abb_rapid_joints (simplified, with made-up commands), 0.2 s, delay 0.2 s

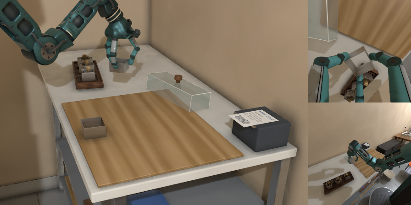R joints 19 29 98 -20 -92 -155, 525 -196 121, 0 0 -100, -62 78 0, 59, tips 0 -40 152, 31 18 152, -34 20 152. Torso joints 667. Camera -629 -808 541, 85 35 -40, 39 -92 2
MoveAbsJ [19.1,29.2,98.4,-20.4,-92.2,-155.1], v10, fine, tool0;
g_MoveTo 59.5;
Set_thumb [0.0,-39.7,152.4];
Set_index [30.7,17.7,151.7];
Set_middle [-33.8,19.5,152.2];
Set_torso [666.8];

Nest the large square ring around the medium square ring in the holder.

MoveAbsJ [9.0,27.5,101.3,-15.5,-91.6,-160.7], v300, fine, tool0;
g_MoveTo 44.6;
Set_thumb [0.0,-32.7,150.5];
Set_index [26.7,13.7,150.7];
Set_middle [-25.8,12.5,150.2];
